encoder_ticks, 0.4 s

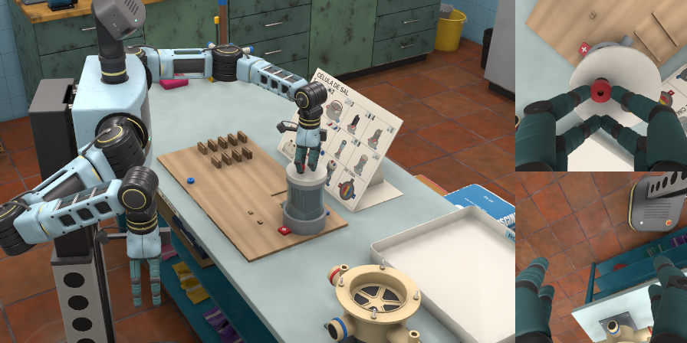R joints 109 147 -80 136 -86 115 79, 132 -491 318, 0 0 -100, 0 100 0, 112, tips 19 -66 131, 19 66 131, -19 66 131, -19 -66 131. L joints 87 14 -89 66 -93 89 119, 554 54 227, 0 0 -100, 38 92 0, 18, tips 19 16 130, 19 -17 131, -19 -5 127, -19 5 127. Torso joints 824. Base. Camera 248 -1570 1248, 8 84 -53, 100 -10 0
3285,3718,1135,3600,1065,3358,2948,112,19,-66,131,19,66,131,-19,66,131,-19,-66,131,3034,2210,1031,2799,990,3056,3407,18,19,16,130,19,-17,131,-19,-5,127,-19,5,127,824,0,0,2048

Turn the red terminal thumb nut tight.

3285,3719,1134,3601,1065,3358,2948,112,19,-66,131,19,66,131,-19,66,131,-19,-66,131,3035,2208,1030,2800,991,3056,3314,3,19,-2,122,19,12,116,-19,11,117,-19,-12,117,825,0,0,2048
